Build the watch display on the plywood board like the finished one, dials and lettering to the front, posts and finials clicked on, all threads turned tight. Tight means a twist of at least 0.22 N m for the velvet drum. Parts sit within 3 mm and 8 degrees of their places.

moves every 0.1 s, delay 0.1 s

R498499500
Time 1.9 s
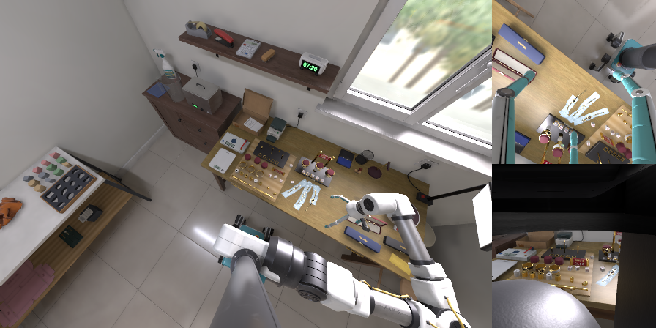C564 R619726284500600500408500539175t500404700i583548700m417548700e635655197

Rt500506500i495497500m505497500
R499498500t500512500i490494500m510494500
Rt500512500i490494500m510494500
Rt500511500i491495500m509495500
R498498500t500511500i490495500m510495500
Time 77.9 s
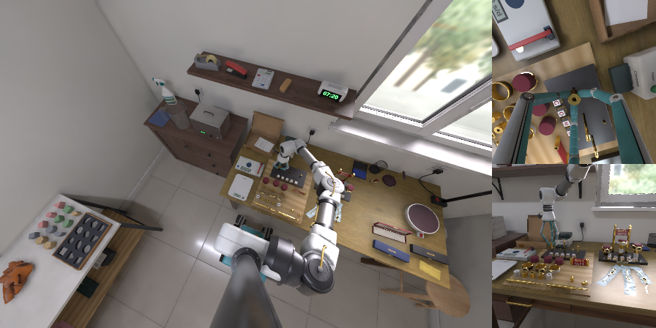C564 R561789383502600500595498531018t500486698i513508699m485509699e593683306

R498503499
R499503499
R499503500
R499504499
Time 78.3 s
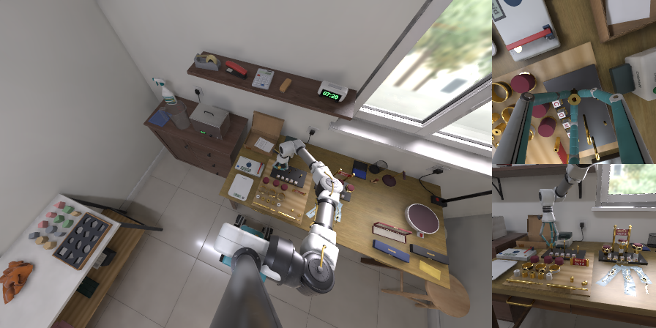C564 R561791382502600500595498531018t500486698i513508699m485509699e592684306

R499505499
R499505499
R499505500
R499505500
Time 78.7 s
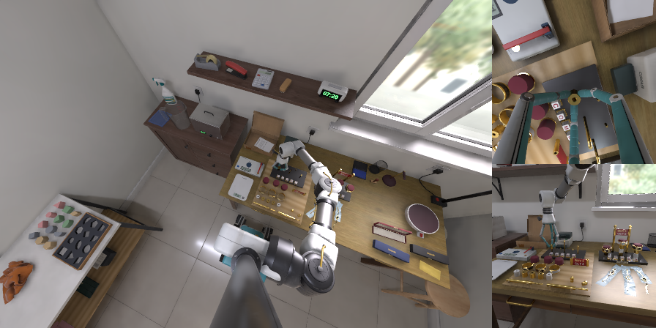C564 R561793382502600500595498531018t500486698i513508699m485509699e591685306

R499505499
R499506499
R499506499
R499506499
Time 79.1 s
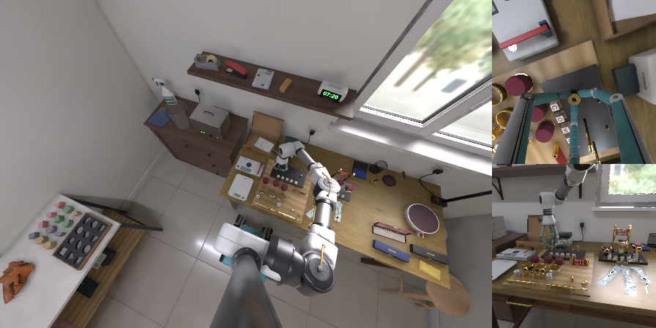C564 R561795383503600500595498531018t500486698i513508699m485509699e590686306

R499505499
R499505499
R499505499
R499506499
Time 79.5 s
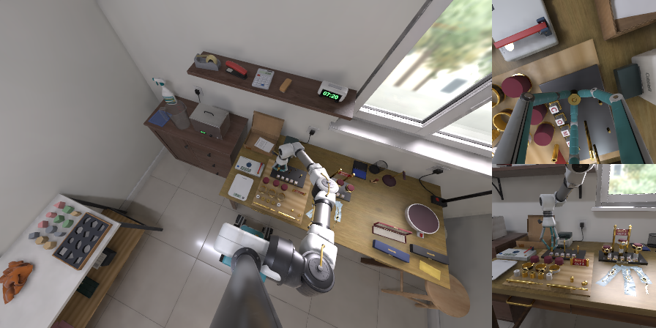C564 R561798382502600500595498531018t500486698i513508699m485509699e589688306

R499506499
R499504500
hold
Rt499516495i470488487m530484486
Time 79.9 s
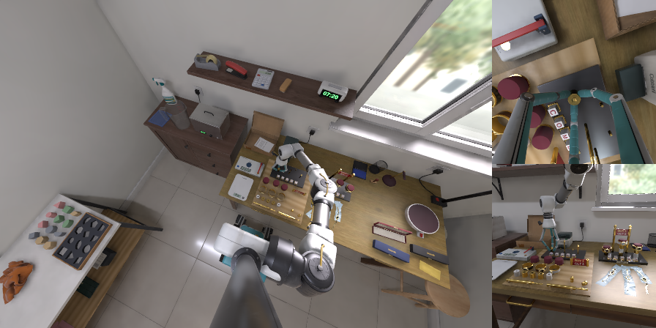C564 R561800383503600500595498531018t500485698i513508699m485509699e587689306

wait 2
Rt500508497i485494494m516492494
Rt500501500i500500501m500500501
Rt500499500i501500500m499500500
Rt500499500i501501500m499501500
Rt500498499i501501499m499501499
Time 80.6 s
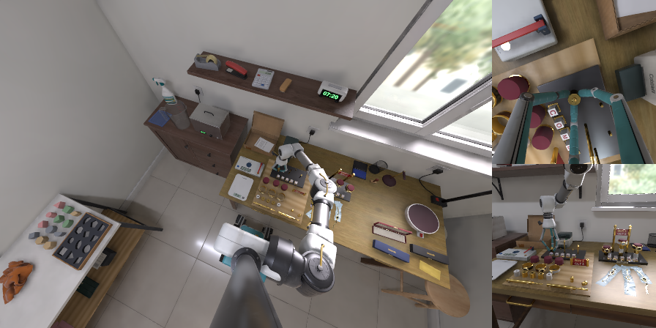C564 R561800383503600500595498531022t500484699i514509700m483510700e587689307

Rt500498500i502501500m498501500
Rt500493501i507504500m495503500
Ri506503500m496502500
hold
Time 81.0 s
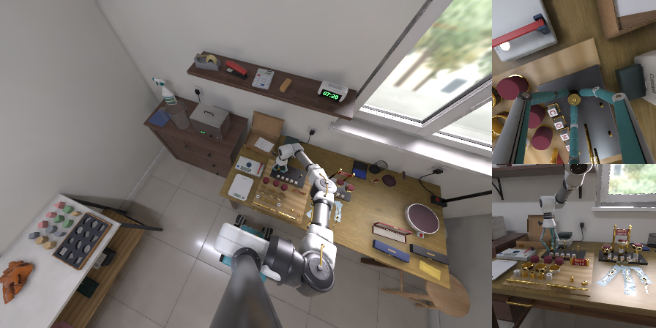C564 R561800383503600500595498531032t500479699i519511700m480512700e587689306

Rt500498500
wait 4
R499493499
R499485498
R499473498
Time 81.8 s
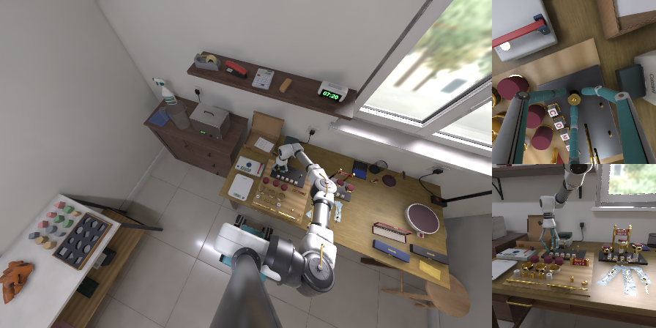C564 R561799383503600500595498531037t500475699i521512699m479512699e587689306

R499464495
R497465479500494500500
R496473460499488500500
R495484444499483501500
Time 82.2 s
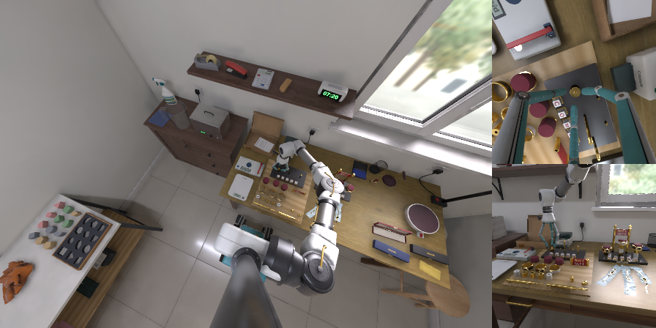C564 R561790381503600501595497532037t500475699i521512699m479512699e594683305

R495492436499481501500
R495499433499481501500
R494504432499483501500
R493507434499486501500
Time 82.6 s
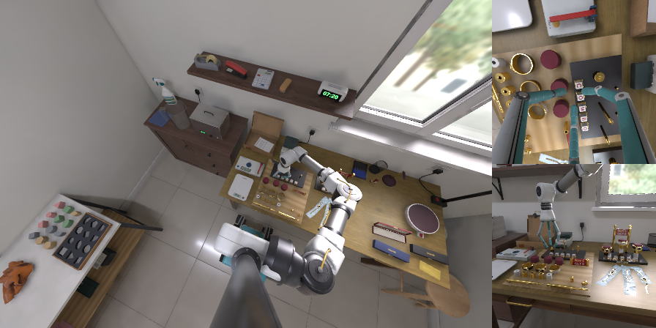C564 R560786361502600501586498551037t500475699i521512699m479512699e609679295

R493510434499488501500
R494512434499489501500
R494513434499490501500
R494513435499490500500
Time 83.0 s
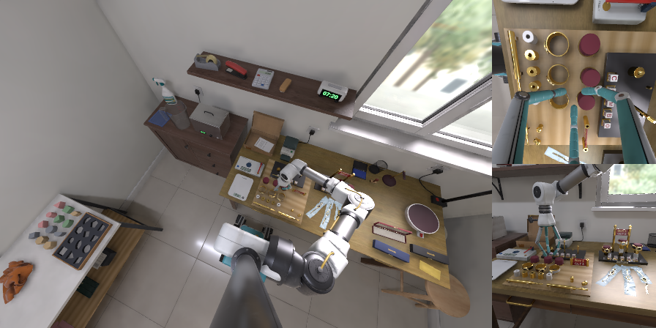C564 R558789339501600501577499564037t500475699i521512699m479512699e618680285

R494513437499491500500e516502476
R495515449499492500500
R497517464499494500500
R497513480
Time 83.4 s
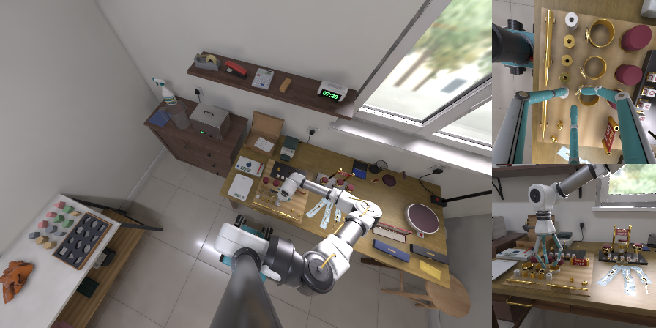C564 R556794318500600501570499572037t500475699i521512699m479512699e623681277

hold
hold
hold
hold
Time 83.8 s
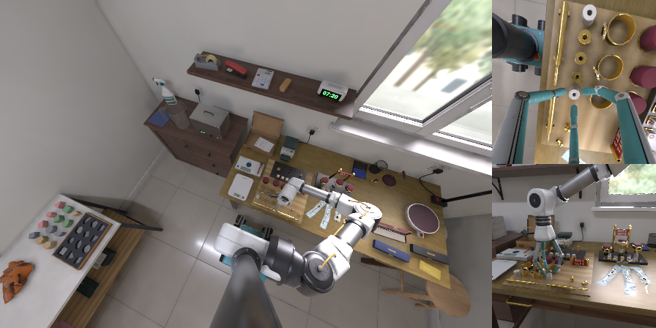C564 R555798313500600500567500574037t500475699i521512699m479512699e623682276

hold
R500505500
R500512499
R500516499
R499515499
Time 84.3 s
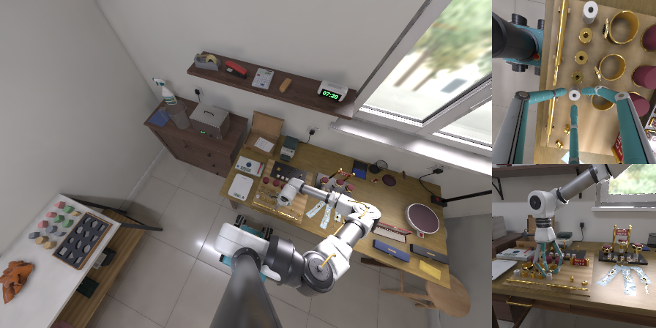C564 R556800313500600500567500574037t500475699i521512699m479512699e623683276

R499510500
hold
hold
hold
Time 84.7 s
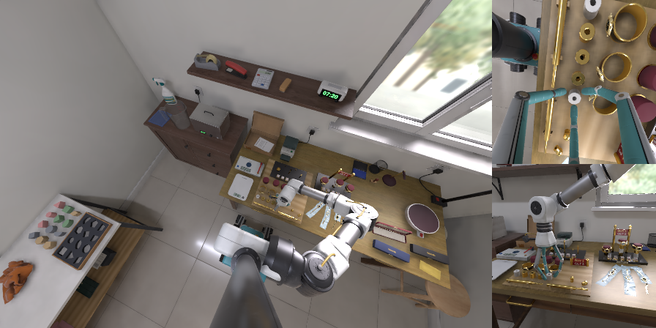C564 R556804313500600500567500574037t500475699i521512699m479512699e622685276

hold
Rt500504500i496498500m504498500
hold
Rt500504500i496498500m504498500
Rt500504500i496497500m504497500
Rt500504500i496497500m504497500
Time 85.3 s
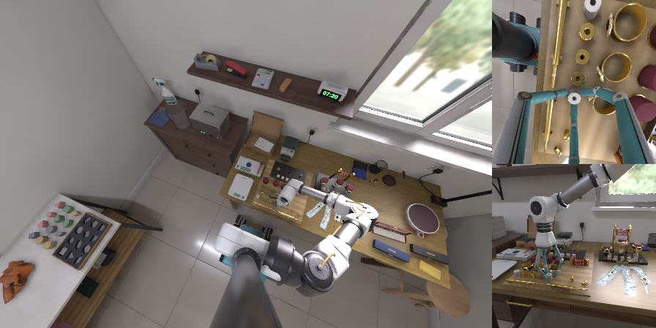C564 R556804313500600500567500574029t500479699i517511699m482510699e622685276

Rt500504500i496497500m504498500
Rt500499500i499500500m501500500
Rt500508497i490494496m510494496
Rt500516494i480488491m520488491
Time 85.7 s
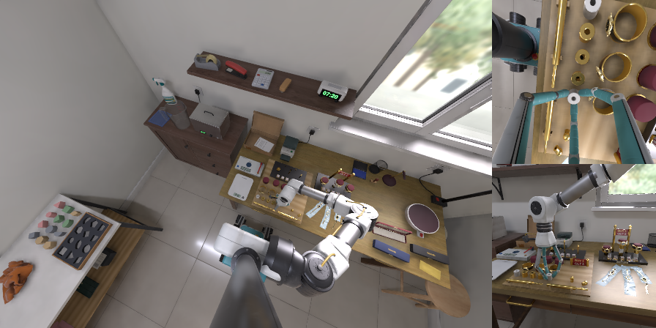C564 R556804313500600500567500574023t500482699i515509700m485509700e622685276

Rt500522492i473484487m527484487
Ri474485488
Rm525484489
hold
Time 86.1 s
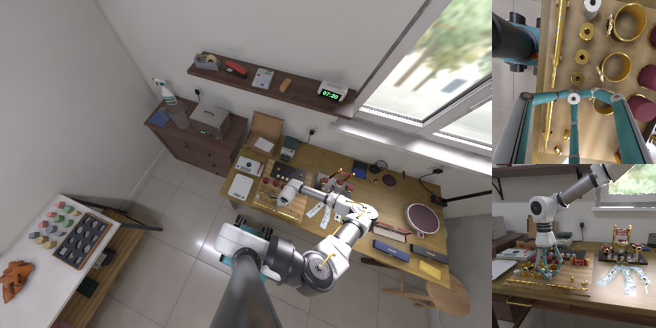C564 R556804313500600500567500574019t500484698i513508698m487508698e622685276

Ri475484489
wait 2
R499491500
R500481501
R507469509
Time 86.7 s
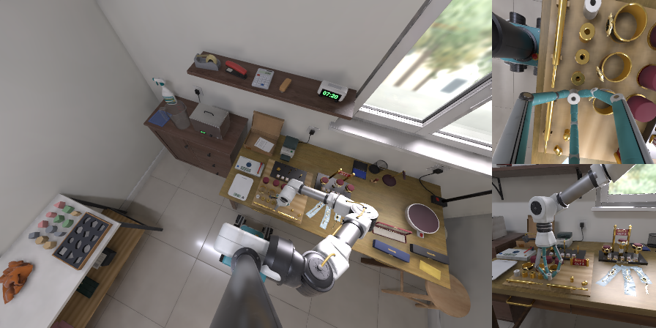C564 R556803313500600500567500574019t500484698i513508699m487508698e622685276

R516463519
R528466533
R537475544i476484489m524483489
R542481550
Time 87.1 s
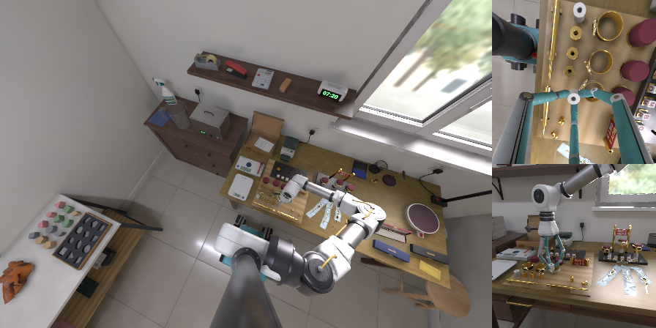C564 R561793319500600500567499574019t500484698i513508699m487508698e626678275

R544484553
R544484552
R544484553
R544484552
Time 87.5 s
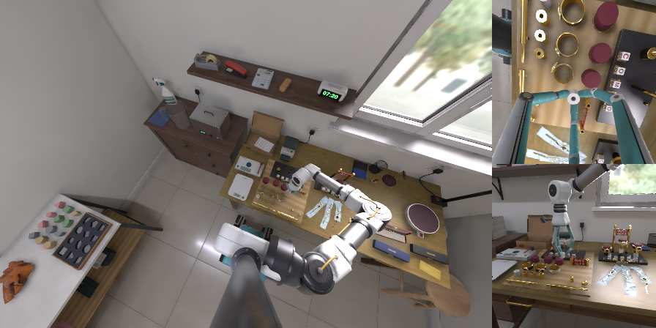C564 R575787336500600500567500574019t500484698i513508698m487508698e626674276

R545484553
R545484552e490495517
R543485550
R534494541
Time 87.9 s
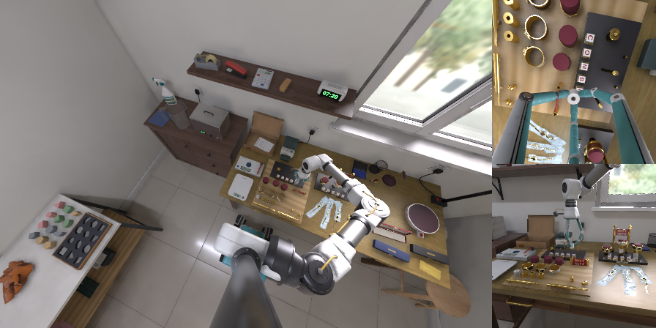C564 R591782354500600499567500574019t500484698i513508698m487508698e624672280

R524503530
R513506516
R506503507502500499500
R501500501
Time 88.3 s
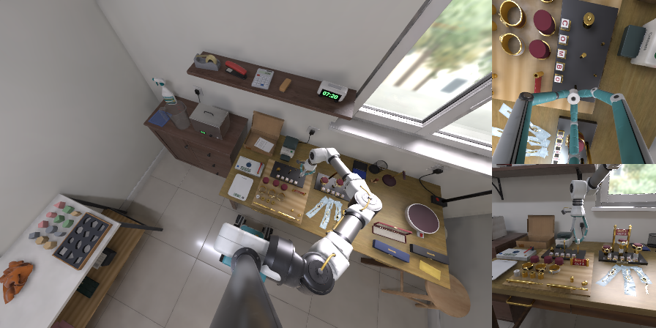C564 R601782365500600499567501574019t500484698i513508698m487508698e619674286

Ri476483489m524482489
hold
hold
R499499499
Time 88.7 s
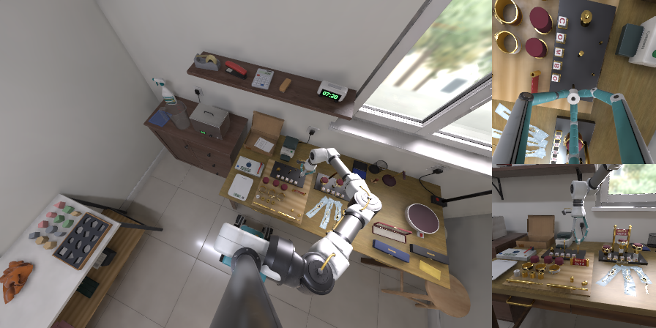C564 R602782366501600501567499574019t500483698i513508698m487507699e619674286

R499501499
R499503499
R498503500
R498503500
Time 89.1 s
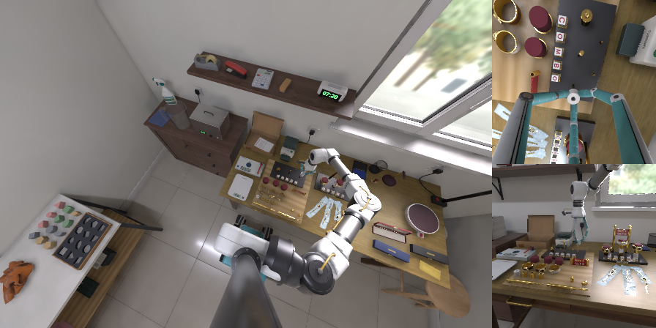C564 R602783366501600501567499574019t500483698i513508698m487507699e619674286

R498502499
R499502499
R499503499t500520493i477482489
R499503499
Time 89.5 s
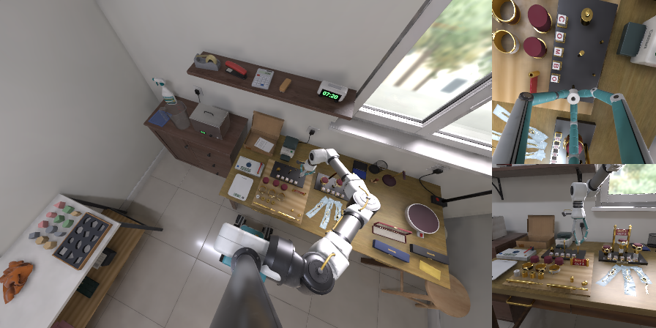C564 R602785366501600501567499574019t500483698i513507698m487507699e619675286

R499504499
R499503499
hold
R498500500
